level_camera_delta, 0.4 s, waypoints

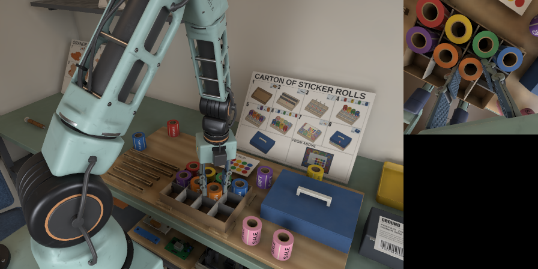R 22 581 646, -2 99 10, 98 0 21, 46. Base. Camera 664, -1 53 85, 100 3 0

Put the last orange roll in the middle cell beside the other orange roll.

R500500500500499500511 B500500500
